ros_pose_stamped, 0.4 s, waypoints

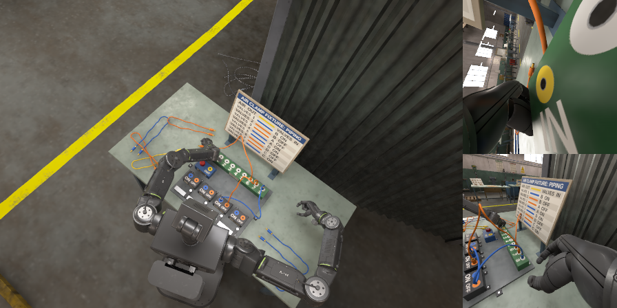R 373 -423 281, -15 55 -82, 97 26 0, 14, tips 12 21 104, 13 58 105, 6 36 63, -9 34 55, -18 33 50. L 649 169 4, -4 54 -84, -100 -9 -1, 1, tips 13 -29 104, 17 -50 105, 6 -37 56, -8 -34 50, -18 -34 45. Base. Camera -108 -98 1652, 42 5 -90, 32 -94 10
right_pose: {position: {x: 0.3726, y: -0.4230, z: 0.2807}, orientation: {x: -0.581, y: -0.756, z: -0.182, w: 0.240}}
right_gripper: {position: 0.0136}
right_thumb: {thumb_x: 0.0124, thumb_y: 0.0209, thumb_z: 0.1044}
right_index: {index_x: 0.0130, index_y: 0.0582, index_z: 0.1050}
right_middle: {middle_x: 0.0056, middle_y: 0.0361, middle_z: 0.0627}
right_ring: {ring_x: -0.0086, ring_y: 0.0336, ring_z: 0.0553}
right_little: {little_x: -0.0183, little_y: 0.0328, little_z: 0.0500}
left_pose: {position: {x: 0.6492, y: 0.1691, z: 0.0037}, orientation: {x: -0.708, y: 0.648, z: 0.206, w: 0.192}}
left_gripper: {position: 0.0014}
left_thumb: {thumb_x: 0.0129, thumb_y: -0.0292, thumb_z: 0.1035}
left_index: {index_x: 0.0166, index_y: -0.0498, index_z: 0.1050}
left_middle: {middle_x: 0.0057, middle_y: -0.0367, middle_z: 0.0560}
left_ring: {ring_x: -0.0082, ring_y: -0.0338, ring_z: 0.0503}
left_little: {little_x: -0.0179, little_y: -0.0339, little_z: 0.0452}
base: {forward: 0.0000, left: 0.0000, turn_left: 0.000}

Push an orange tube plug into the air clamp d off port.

right_pose: {position: {x: 0.3725, y: -0.4228, z: 0.2809}, orientation: {x: -0.581, y: -0.756, z: -0.182, w: 0.240}}
right_gripper: {position: 0.0135}
right_thumb: {thumb_x: 0.0123, thumb_y: 0.0210, thumb_z: 0.1044}
right_index: {index_x: 0.0129, index_y: 0.0586, index_z: 0.1050}
right_middle: {middle_x: 0.0056, middle_y: 0.0361, middle_z: 0.0628}
right_ring: {ring_x: -0.0087, ring_y: 0.0336, ring_z: 0.0546}
right_little: {little_x: -0.0180, little_y: 0.0332, little_z: 0.0495}
left_pose: {position: {x: 0.6495, y: 0.1695, z: 0.0066}, orientation: {x: -0.708, y: 0.648, z: 0.205, w: 0.192}}
left_gripper: {position: 0.0000}
left_thumb: {thumb_x: 0.0155, thumb_y: -0.0455, thumb_z: 0.0974}
left_index: {index_x: 0.0168, index_y: -0.0317, index_z: 0.0971}
left_middle: {middle_x: 0.0057, middle_y: -0.0367, middle_z: 0.0538}
left_ring: {ring_x: -0.0082, ring_y: -0.0343, ring_z: 0.0484}
left_little: {little_x: -0.0179, little_y: -0.0338, little_z: 0.0435}
base: {forward: 0.0001, left: 0.0001, turn_left: 0.000}
